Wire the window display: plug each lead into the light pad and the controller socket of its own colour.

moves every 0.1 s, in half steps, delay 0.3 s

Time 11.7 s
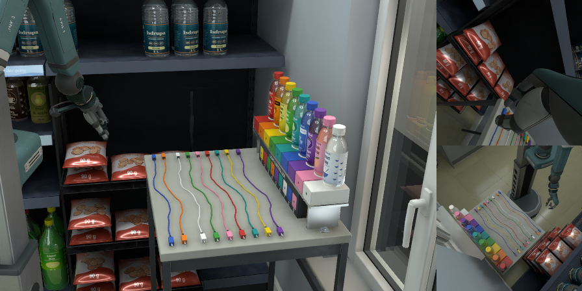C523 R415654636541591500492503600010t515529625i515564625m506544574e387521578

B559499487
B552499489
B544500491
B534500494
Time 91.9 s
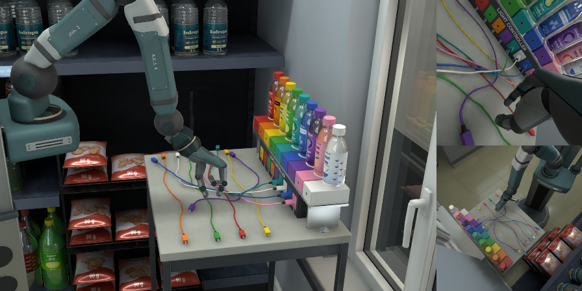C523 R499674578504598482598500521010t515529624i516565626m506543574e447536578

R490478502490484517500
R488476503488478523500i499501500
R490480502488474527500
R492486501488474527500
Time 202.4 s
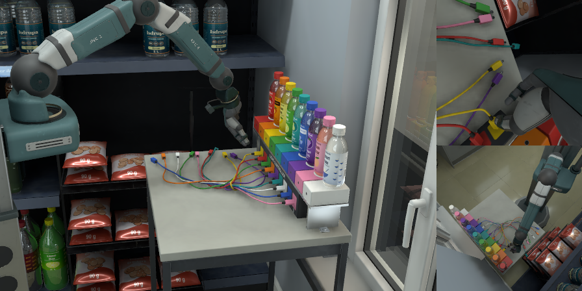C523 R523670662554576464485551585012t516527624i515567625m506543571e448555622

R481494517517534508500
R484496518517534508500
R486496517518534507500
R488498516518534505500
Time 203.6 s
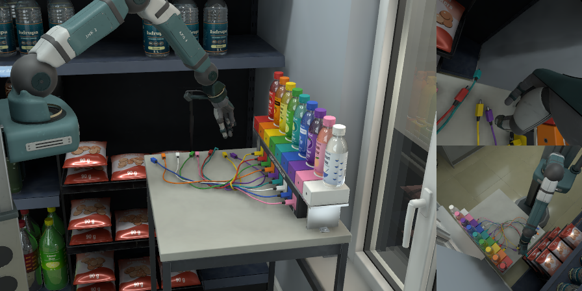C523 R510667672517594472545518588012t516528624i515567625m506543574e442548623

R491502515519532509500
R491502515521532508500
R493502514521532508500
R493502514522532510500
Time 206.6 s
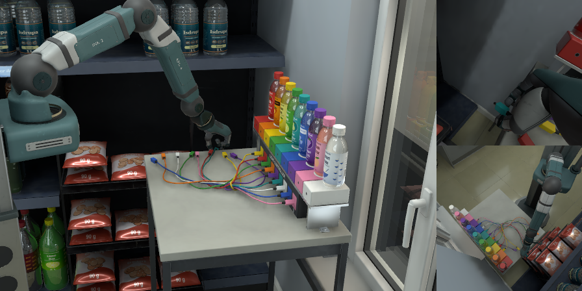C523 R500688687488595528596504529012t516528624i515567625m506543574e445563631

Rt499503500i500496500
Rt499503500i500496500
Rt500504500i500496500
Rt500501500i500499500
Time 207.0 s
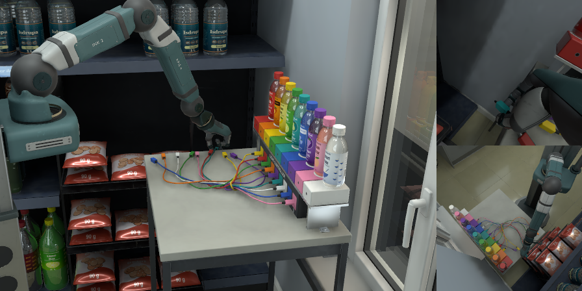C523 R500688687488595528596504529007t516531624i516563625m506543574e445563631

Rt501508497i501492497m500500498
Rt502515494i503485494m500500497
R501490497503502501500t502518493i503483493
R501468493503508503500m500500497
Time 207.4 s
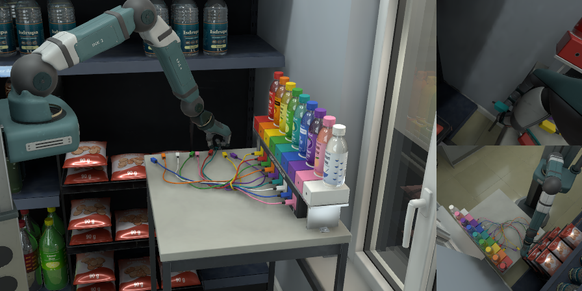C523 R500688687488595528596504529004t515533624i515561626m506543574e445563631

R503440488508514508500m500500497
R504414479511522510500i503484494m500500497
R502406471513528514500m500500497
R502418460515532513500
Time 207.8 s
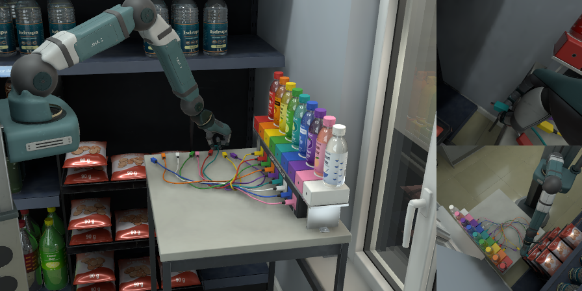C523 R500685687488595530596504527000t514536623i516558624m506543572e445560630

R501436452515534515500t504516495m500500497
R501450447515534515500
R502460445515534513500m500500497
R500468441515534513500
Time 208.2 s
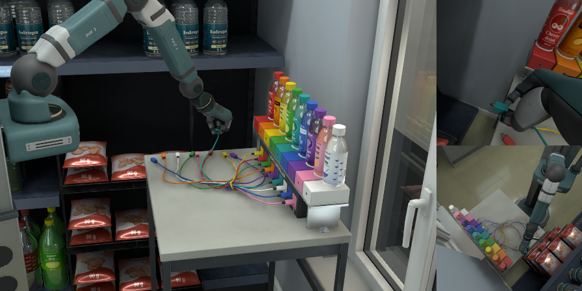C523 R501668681487590541599510509000t514536623i517558625m506544568e440546623

R499470439515536513500t504516494m500501497
R497474440515536513500
R497476440515536513500
R499478437514536511500
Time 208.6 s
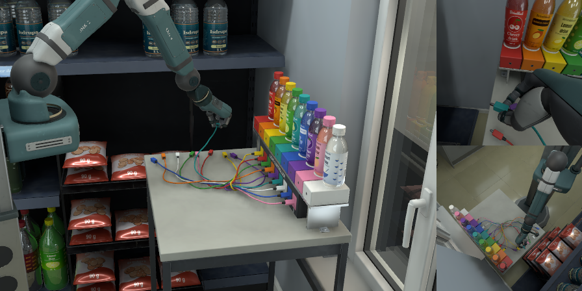C523 R501659671490584553597520486000t514536624i517558625m506544565e437537616

R499478437514536511500
R499480437516536511500
R497482440516536511500
R500484441516536511500
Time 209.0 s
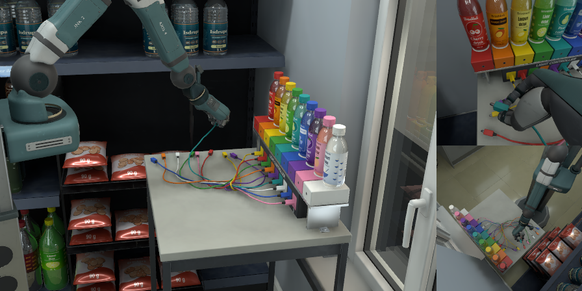C523 R501653659498577564588531465000t514536623i517558625m506545563e434531609

R502484440516536511500t505516494
R506488440515536509500
R508490440515536509500
R513494440515536509500
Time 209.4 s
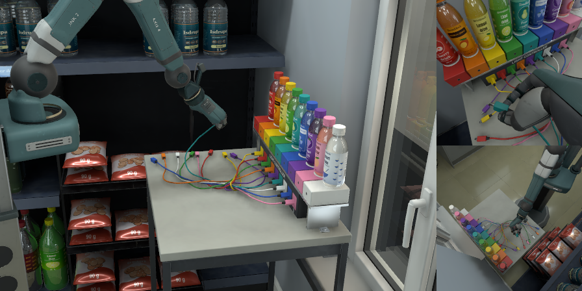C523 R501649647510570571574542448000t514536623i517558625m506545563e431527603

R517496440515536509500
R523502439514538507500
R532510440514538507500
R546522440514538507500
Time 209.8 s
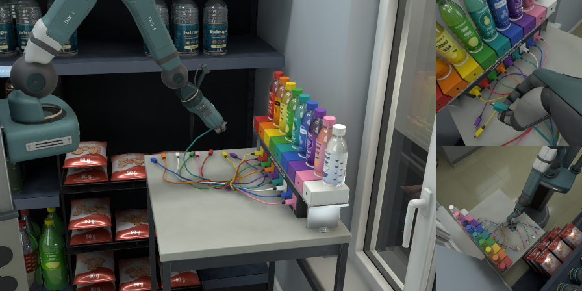C523 R503647635525563574556553437000t515536623i517558625m506545563e430524598

R559532441513536505500
R569540443513536505500
R571540449512532503500
R564534461510524502500
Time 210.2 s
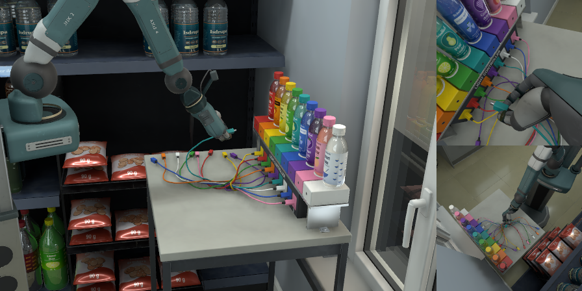C523 R510648623541557572536562430000t515536623i517558625m506545563e433526594

R556526473507516501500
R552520488503510501500t505516494
R551518497
R547516503500502500500
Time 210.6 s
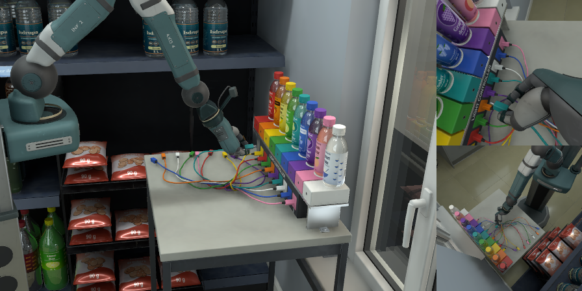C523 R524656614554552566518569430000t515536623i517559625m506545563e444534592

R537512504
R521504502
R506500499
hold
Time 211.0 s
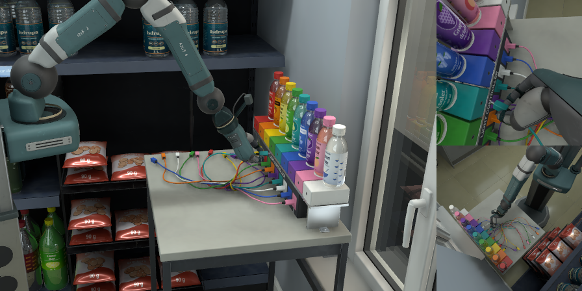C523 R534660613557551564515571431001t517536624i517558625m506545563e450541592

hold
hold
R501500502497496499500
R503500503490486502500
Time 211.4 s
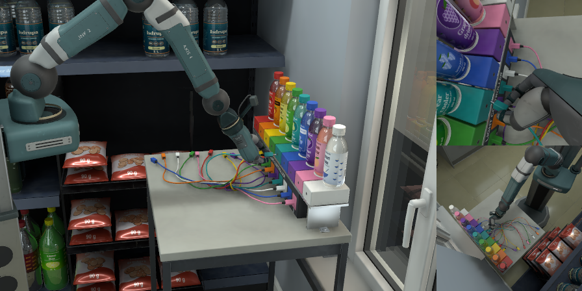C523 R537661613557551564515571431001t517536624i517558625m506545563e451542592

R506500504485478505500
R508500503483474505500
R505500502483476505500
R504500500489482505500
R505500502493488503500
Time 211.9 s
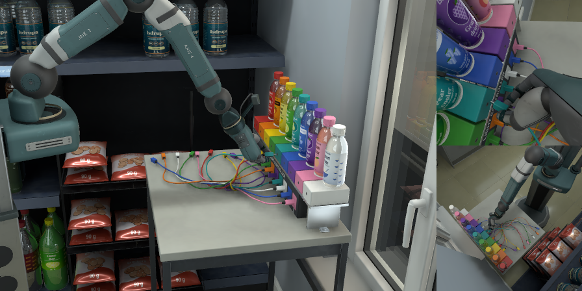C523 R537661614553554565518568429001t517536624i517558625m506545563e451543592

R507500501
R508500503
R510500502
R510500502
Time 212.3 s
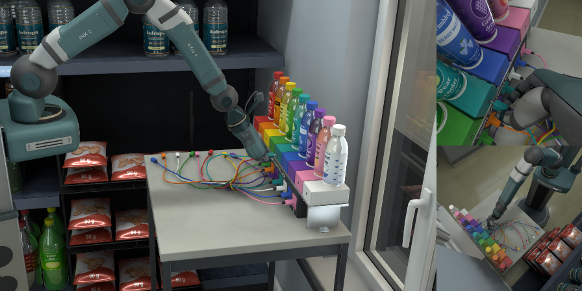C523 R538661614541563566527561426001t517536624i517558625m506545563e452543592

hold
hold
hold
Rt505522491i503478490
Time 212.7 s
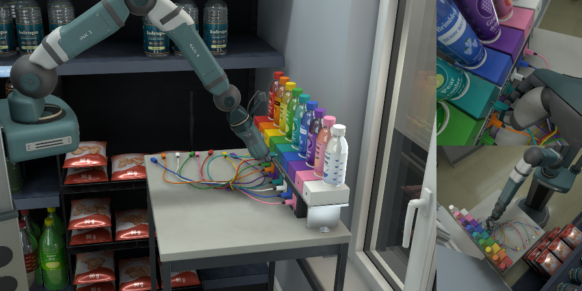C523 R540661615539564566528561426001t516536624i517558625m506545563e452544592

R504498500499498503500t505528487i504472486
R507498501498498505500t506529486
R507498501500500504500t506530486i506471486
R508498503502504504500i505471485
